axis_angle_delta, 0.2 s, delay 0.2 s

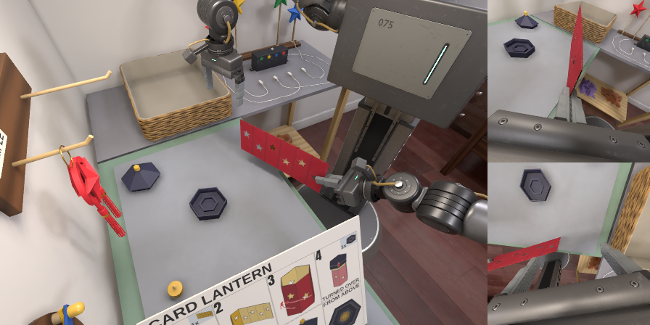R 429 -337 293, 0 0 -100, 0 -100 0, 110. L 387 -8 136, 3 -87 -50, -100 -3 0, 1. Base. Camera 852 134 717, -48 -45 -76, -68 74 -1

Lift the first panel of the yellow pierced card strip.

right position: -0.2 0.0 0.1; rotation: -0.09 -0.99 0.09 0.1
left position: -0.2 0.0 0.1; rotation: -0.51 -0.83 -0.24 0.1; gripper: 0.0
base: 2.4 0.1 6.0
